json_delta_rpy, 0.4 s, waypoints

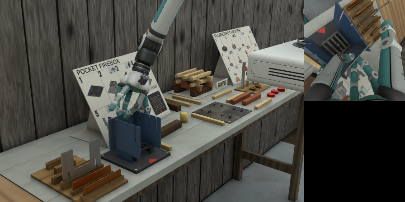R 550 321 138, -3 53 -85, 100 5 -1, 5, tips 0 -9 147, 96 -31 142, 7 8 148, -7 8 148, -89 -29 145. Base. Camera -364 1114 596, 67 -67 -32, -71 -70 -1

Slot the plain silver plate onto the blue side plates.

{"arm": {"position": {"x": -4.6, "y": 14.7, "z": 47.6}, "rotation": {"roll": -2.5, "pitch": -0.4, "yaw": 0.0}, "grip": 0.11, "thumb": {"thumb_x": 0.0, "thumb_y": -8.3, "thumb_z": -0.6}, "index": {"index_x": 9.0, "index_y": -3.0, "index_z": -6.0}, "middle": {"middle_x": 3.5, "middle_y": 6.2, "middle_z": -1.4}, "ring": {"ring_x": -3.1, "ring_y": 5.3, "ring_z": -0.7}, "little": {"little_x": -12.0, "little_y": -4.0, "little_z": -7.0}}, "base": {"forward": 0.0, "left": -0.1, "turn_left": 0.0}}
